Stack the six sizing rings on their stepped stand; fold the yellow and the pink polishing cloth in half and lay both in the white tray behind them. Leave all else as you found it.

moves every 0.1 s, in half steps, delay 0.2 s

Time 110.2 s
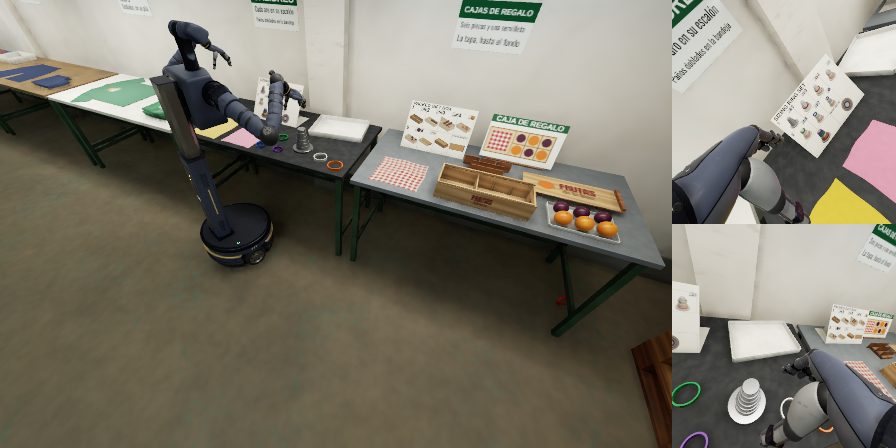C543 R436658667485594530585496553086t515495624i521593628m504599626r488600622l473598606e418656569 L303638790500600500426500433096t515512623i521394624m504394625r487393622l472396602e225641760

Ri500502499
Ri500506498
Ri500502499
Ri501506498
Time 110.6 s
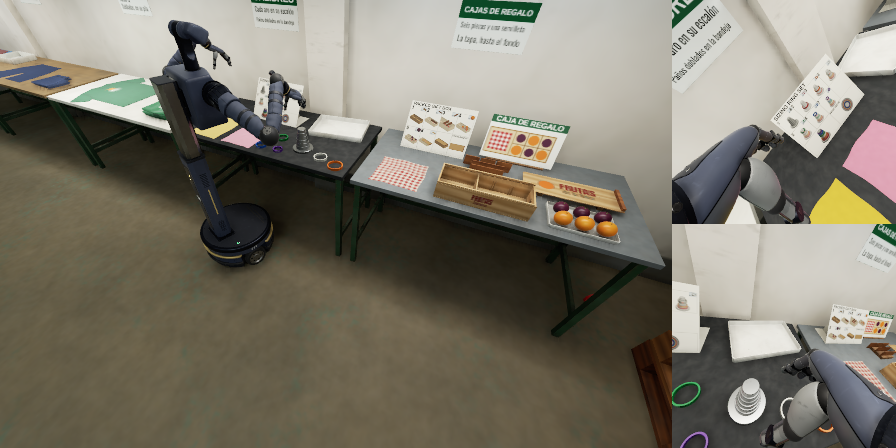C543 R436658667485594530585496553086t515495624i520593628m504599626r488600622l473598606e418656569 L303638790500600500426500433096t515512623i521394624m504394625r487393622l472396602e225641760

Ri500502499
Ri501506498
Ri500502499
Ri500507498
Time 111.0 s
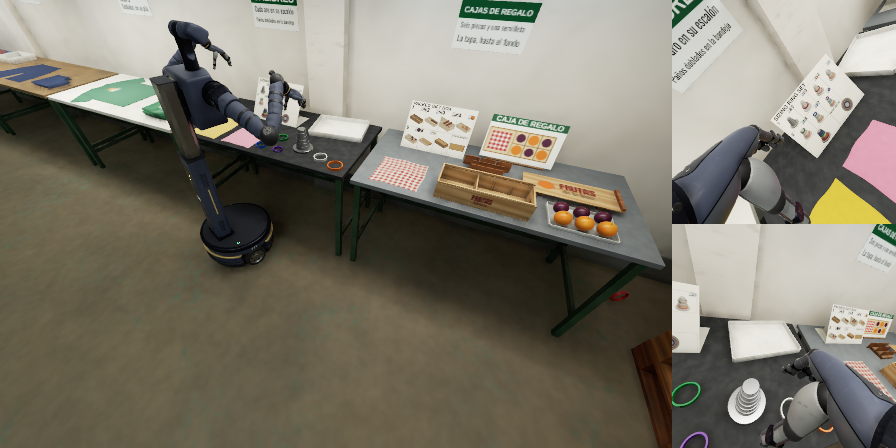C543 R436658667485594530585496553086t515495624i521593628m504599626r488600622l473598606e418656569 L303638790500600500426500433096t515512623i521394624m504394625r487393622l472396602e225641760

Ri500502499
Ri500507498
Ri500502499
Ri501507498
